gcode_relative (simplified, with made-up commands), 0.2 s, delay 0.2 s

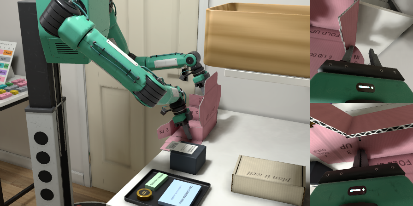R 524 74 18, 39 -12 -91, 29 96 0, 2. L 610 324 136, 45 -14 -88, 30 95 1, 50. Base. Camera 546 -1505 749, -11 93 -34, 99 12 1

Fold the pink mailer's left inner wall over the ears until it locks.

T1 G91 G1 X0.0 Y0.0 Z0.0 A0.0 B0.0 C0.0 S0.8
T2 G91 G1 X-3.8 Y-15.6 Z-23.6 A0.0 B0.6 C0.0 S54.5
